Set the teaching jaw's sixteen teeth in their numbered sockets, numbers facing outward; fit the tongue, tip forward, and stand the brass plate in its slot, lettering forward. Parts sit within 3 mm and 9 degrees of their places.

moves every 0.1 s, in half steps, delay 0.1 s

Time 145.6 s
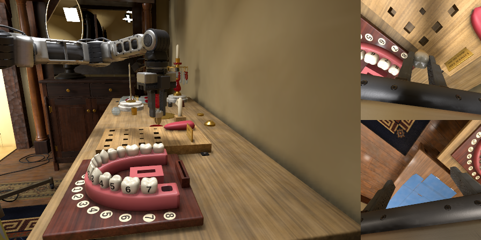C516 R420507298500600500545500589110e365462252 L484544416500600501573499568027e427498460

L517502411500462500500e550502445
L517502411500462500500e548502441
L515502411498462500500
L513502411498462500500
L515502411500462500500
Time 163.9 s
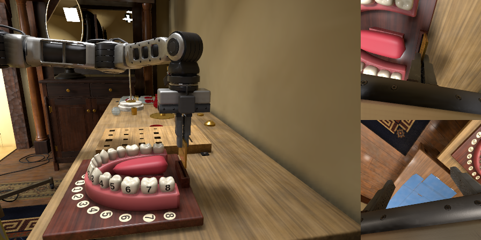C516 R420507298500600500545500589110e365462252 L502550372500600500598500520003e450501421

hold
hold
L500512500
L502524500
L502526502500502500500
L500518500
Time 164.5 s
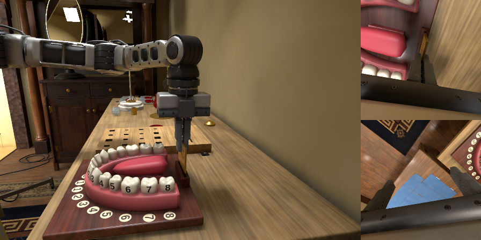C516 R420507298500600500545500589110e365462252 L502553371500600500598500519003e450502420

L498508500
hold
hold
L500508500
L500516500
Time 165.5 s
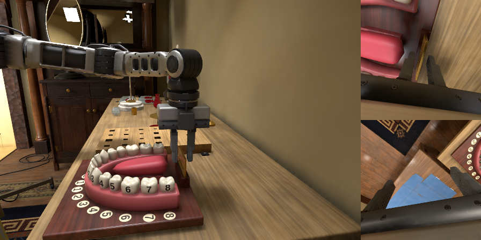C516 R419507298500600500545500589110e365462252 L502559371500600500598500519024e449505420

hold
hold
L500478500
L500456500
L496434500
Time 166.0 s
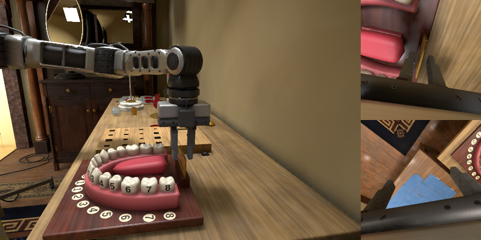C516 R420507298500600500545500589110e365462252 L503556371500600500598500519024e449504420

L490422503500500500540
L475418508500500500540
L457422512500500500540e492468537
L434436517500500500540e485472553
L419452522502500500535e480488560
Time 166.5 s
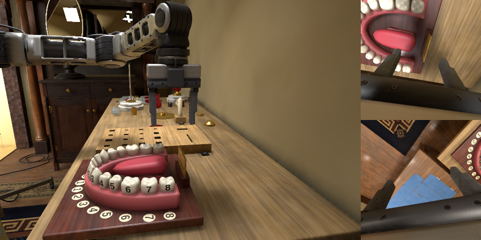C516 R420507298500600500545500589110e365462252 L495535373500600500598500519090e449497424

L411468523e476496560
L407478523
L405482525
L409482525
L428486519
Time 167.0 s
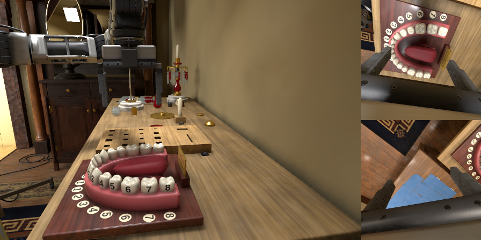C516 R420507298500600500545500589110e365462252 L471527380501600500598499519110e443495440

L450490513
L473496505
L492500501
hold
hold
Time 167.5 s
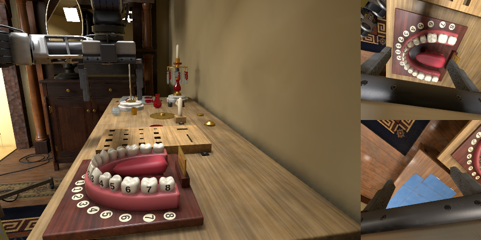C516 R419507298500600500545500589110e365462252 L461525382501600500598499519110e439494446

hold
hold
hold
hold
hold
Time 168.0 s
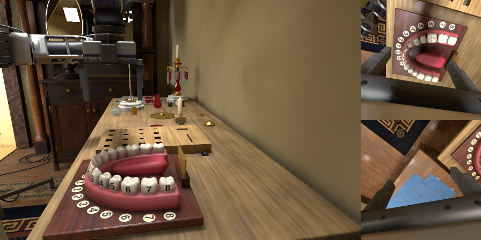C516 R420507298500600500545500589110e365462252 L461525382500600500598500519110e439494446

hold
hold
hold
hold
hold
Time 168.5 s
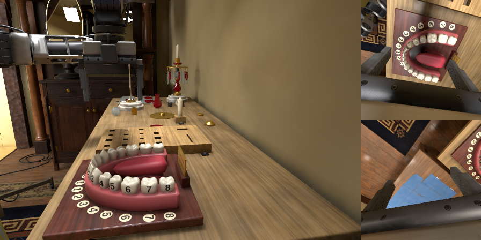C516 R420507298500600500545500589110e365462252 L461525382500600500598500519110e439494446

done
